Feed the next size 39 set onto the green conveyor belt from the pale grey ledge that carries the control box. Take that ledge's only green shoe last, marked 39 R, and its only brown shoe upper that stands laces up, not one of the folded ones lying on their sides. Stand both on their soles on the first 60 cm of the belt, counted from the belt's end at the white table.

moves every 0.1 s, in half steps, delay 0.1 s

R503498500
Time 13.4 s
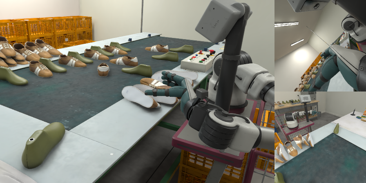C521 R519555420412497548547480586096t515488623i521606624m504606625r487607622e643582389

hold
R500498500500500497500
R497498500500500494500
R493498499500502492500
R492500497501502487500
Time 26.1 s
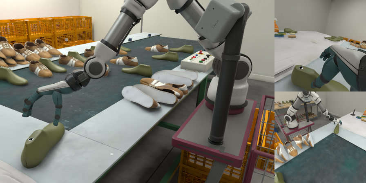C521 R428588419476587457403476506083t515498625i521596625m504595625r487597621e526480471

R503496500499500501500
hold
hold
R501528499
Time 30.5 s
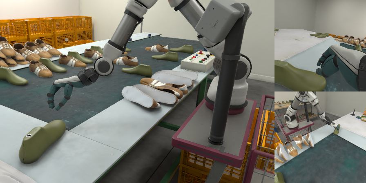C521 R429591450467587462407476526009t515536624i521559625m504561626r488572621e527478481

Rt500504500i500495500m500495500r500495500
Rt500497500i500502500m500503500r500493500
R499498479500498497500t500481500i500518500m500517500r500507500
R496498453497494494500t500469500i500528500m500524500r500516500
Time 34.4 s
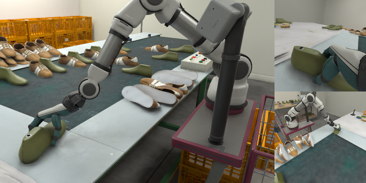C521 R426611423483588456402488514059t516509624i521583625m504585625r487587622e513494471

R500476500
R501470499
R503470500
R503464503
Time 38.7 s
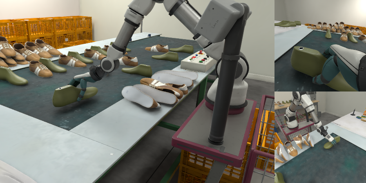C521 R430606511463588471422488561059t515509625i521583625m503585625r487587622e524485507

R503508497
R503524497
R503528500
R501518501t503544488m502486498r500494500
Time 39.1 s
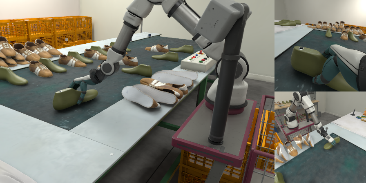C521 R430610510463588471422488561059t515509625i521583625m503585625r487587622e522487507

R503506500
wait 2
R501498499t502534493i499480497m500489498r500495500
Rt500512500i500493500m500496500r500498500
Rt500499500i500501500m500501500r500501500
Rt500497500i500503500m500503500r500503500
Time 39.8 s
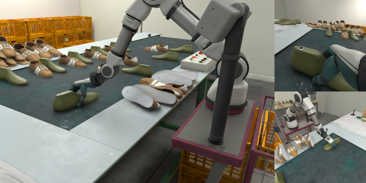C521 R430613511463588471422488561060t516509625i521583625m504585626r487588622e520490508

Rt500496500i500505500m500505500r500505500
Rt500487499i500513500m500513499r500513500
Rt499488499i500509500m500509500r500509500
R501498499i500503500m500502500r501501499
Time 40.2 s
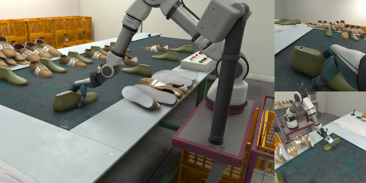C521 R430613511463588471422488561074t516503625i521591626m504592626r487595622e520490508

Rm500497500r501495499
Rt499500500
Rt499501500
Rt499502500
Rt499503500
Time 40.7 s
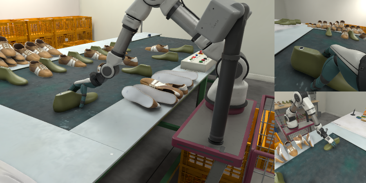C521 R430613511463588471422488561084t515495624i521594626m504594625r488595621e520490508

Rt499504500
Rt499504501
Rt499504501
R500498500
R500500500t499504500
hold
Rt498504500
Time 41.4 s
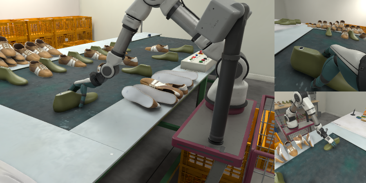C521 R430613511464588471422488561081t515498624i521594626m504594625r488595621e520490508

hold
R501482499t498504500
R503452500
R510422501503498500500t500501500
R517404506506494500500t501498500
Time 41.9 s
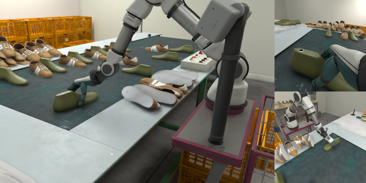C521 R430609511463588471422488561077t514502624i521594626m504594625r488595621e522487508

R528396511510488501500
R540398517513482501500t501498500
R555412524516476501500
R565436528518472501500
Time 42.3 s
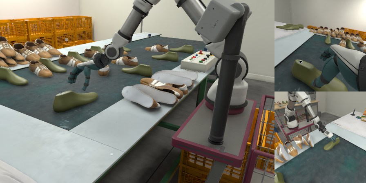C521 R436589514465590474417484554078t515501624i521594626m504594625r488595621e537473508

R572456533521472501500
R575468533523470503500
R576476531523470503500
R579482534521470501500
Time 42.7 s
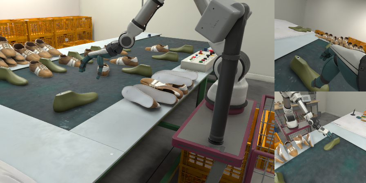C521 R450579520468593481409476533079t515500624i521594626m504594625r488595621e553465515

R578486533521470501500
R576488534520470503500
R576490531520468503500e552488516
R579492534521468501500e549488507
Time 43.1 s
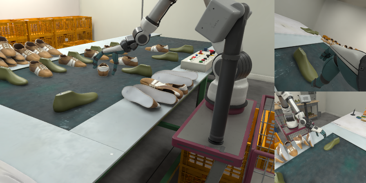C521 R466576528470595489405470508079t515500624i521594626m504594625r488595621e566462521

R576494531521470501500
R579496534523470503500
R578496533523470503500
R578496533521470501500
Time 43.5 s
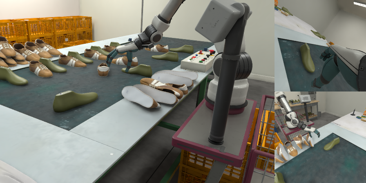C521 R483575536469595498407469482079t515500624i521594626m504594625r488595621e576459521

R579496531521470501500
R581500533523470500500
R579500534523472500500
R581500536521472501500
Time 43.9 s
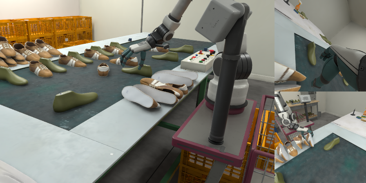C521 R499575544467594506414472457079t515500624i521594626m504594625r488595621e583457520

R586502538523470503500
R585502537521470501500
R589504538521470501500
R595506541523470500500
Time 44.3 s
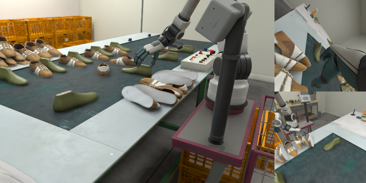C521 R517576552463592514426479437079t515500624i521594626m504594625r488595621e589457521

R597510544523470500500
R596512543521472501500
R593516543518476501500
R588518540516482501500e531514534
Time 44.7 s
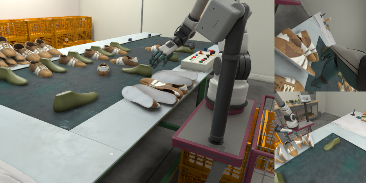C521 R536578562458589519441490420079t515500624i521594626m504594625r488595621e594458524

R573520534510488501500
R562522528506492500500
R541516518
R520506506501498499500
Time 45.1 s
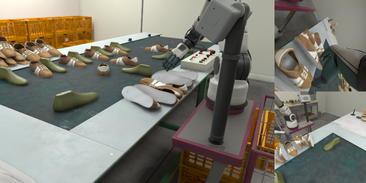C521 R551582569455586522450495414079t515500624i521594626m504594625r488595621e600460530

hold
hold
hold
hold
hold
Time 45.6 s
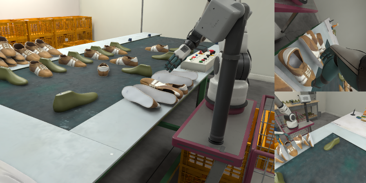C521 R555584571455587522451496413079t515500624i521594626m504594625r488595621e600461532

hold
R500496497
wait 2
R500524494
R499554490
R499576487
R497580486
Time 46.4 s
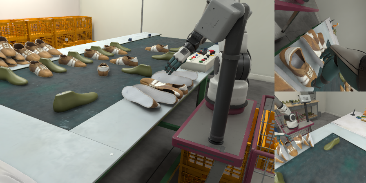C521 R554589570455587522451496413079t515500624i521594626m504594625r488595621e600463536

R497574489
R499564490e510542555
R500550492
R500538492
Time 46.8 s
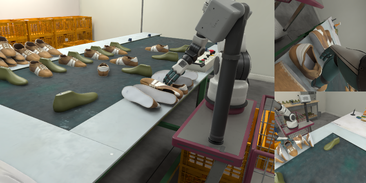C521 R554606568455587522451496413079t515500624i521594626m504594625r488595621e601472549

R499518496
R500504497
hold
R500496497500502500500
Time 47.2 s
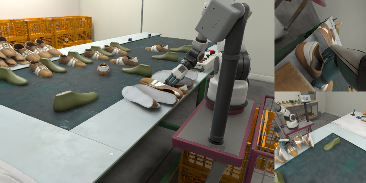C521 R553611568455587522451496413079t515500624i521594626m504594625r488595621e602476554

hold
hold
hold
hold
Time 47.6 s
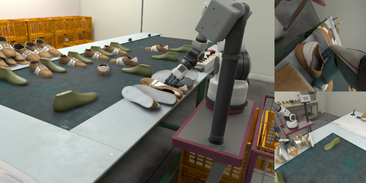C521 R553611568455587522450496413079t515500624i521594626m504594625r488595621e602476554

hold
hold
Rt500506500i500496500m500495500r500494500
hold
Rt500506500i500496500m500495500r500494500
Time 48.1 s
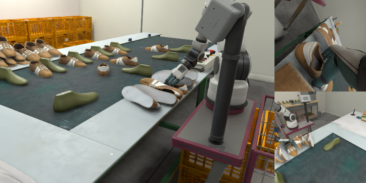C521 R553611568455587522450496413076t515501624i521593626m504593625r488593621e602476554

Rt500499500i500496500m500495500r500494500
Rt500499500i500496500m500499500r500495500
Rt500506500i500499500
Rt501519499i500495500m500497499
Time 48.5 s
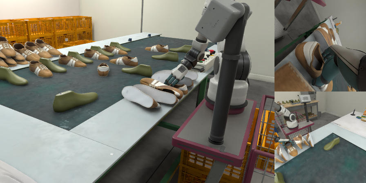C521 R553611568455587522450496413070t515503624i521588625m504588626r488585621e602476554

Rt501530497i500488500m500493499
R501486499t502530497i500484500m500490499
R500464503t502530496i500481499m500488499r500499500
R496438507i499480499r500498500
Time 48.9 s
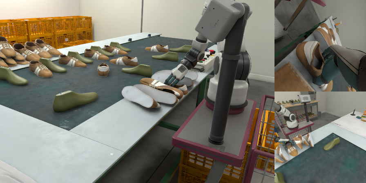C521 R553610568455587522450496413065t515509624i521590625m504589625r488584621e602475553

R489418511
R476410518
R460412525
R443426534
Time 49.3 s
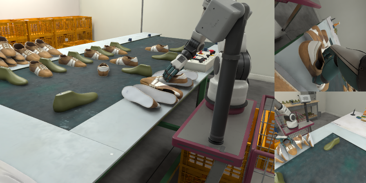C521 R551595571455587522450496413064t516509625i521590626m503587625r488582621e599467541

R425444541
R412466542e473510513
R407482537e472518525
R402490529e465522530
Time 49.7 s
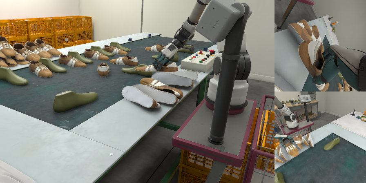C521 R536584579456587522450496413064t516509625i521590626m503587625r488582621e593465538

R400496521e459522527
R397498513e456524527
R398500505t500529495
R397500498
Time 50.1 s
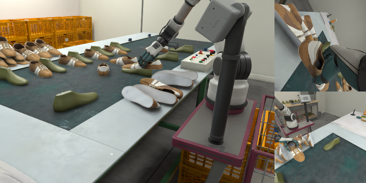C521 R514583584456587522450496413064t516509625i521590626m503587625r488582621e585469543

R398502494
R394502490
R397504487
R400506484
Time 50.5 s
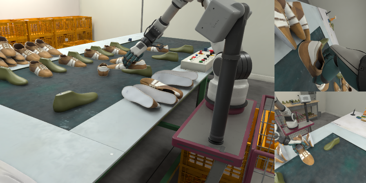C521 R492585584455587522450496413064t515509625i521590626m503587625r488582621e574474547

R398510483e448534515
R401516483
R404526486
R412538486
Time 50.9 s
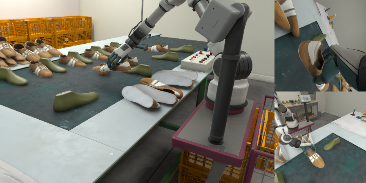C521 R471587581456587522450496413064t515510625i521590626m503587625r488582621e562481549

R425552487
R449558491
R470560493
R489542494e489534523
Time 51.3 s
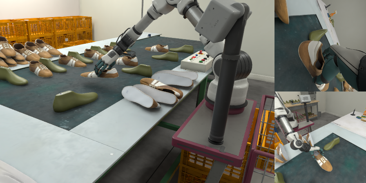C521 R455598579456587522450496413064t515510625i521590626m503587625r488582621e550492552

R497520497
hold
hold
R500496497
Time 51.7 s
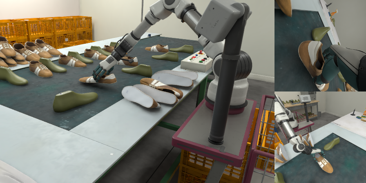C521 R453605578455587522450496413064t515510625i521590626m503587625r488582621e549496555

R500496497
R500504497503500503500
R501516496504500507500
R504528496507500510500
R504530499507500510500
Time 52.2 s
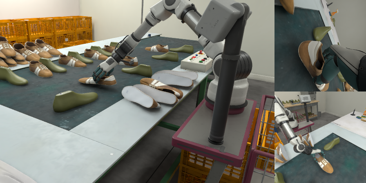C521 R453607578453585524450496413064t515510625i521590626m503587625r488582621e549497557

R503526497507500510500
R501520496504500507500
R501512496503500506500
hold
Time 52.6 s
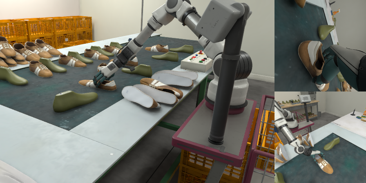C521 R453613578448581527450497413064t515509625i521590626m503587625r488582621e552502562

Ri499479499m502490499
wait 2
R501500499t500514499i499490500m501495500
Rt499500500i499500500m499500500
Rt500498500i500502500m500502500r500502500
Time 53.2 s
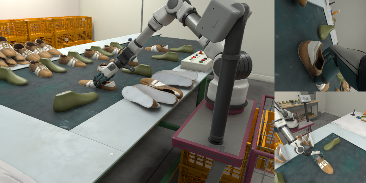C521 R453613578447580527450496413065t515509625i521590625m504588625r488582621e553503563

Rt500496500i500504500m500504500r500505500
Rt500490500i501507500m501507500r500512500
Ri500507500m501507500
Rt500495500i500501500m501504500
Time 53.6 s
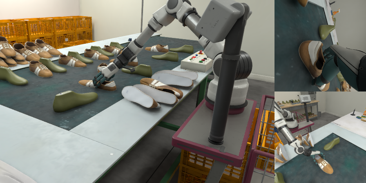C521 R453614578447580527450496413079t515501625i521597625m504594625r488591621e553503563

Ri500495500m500499500
Rt500501500i500495500
hold
Rt500501500
hold
R501480496
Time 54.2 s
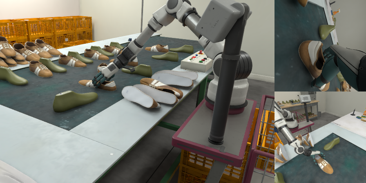C521 R453614578447580527450497413080t515499625i521594625m504594625r488594621e553503563

R504450496
R510422493e517448472
R520402489e528434463
R527400485
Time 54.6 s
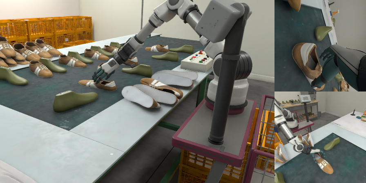C521 R454605578447580527450497413079t515500625i521594625m504594625r488594621e555496559

R534408480
R537422480
R535436482
R524456484
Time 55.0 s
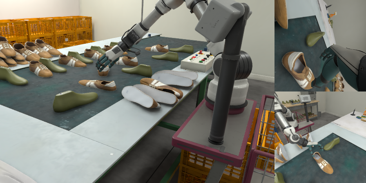C521 R461586575447580527450497413079t515500625i521594625m504594625r488594621e562482550

R511478492
hold
R501498499
hold
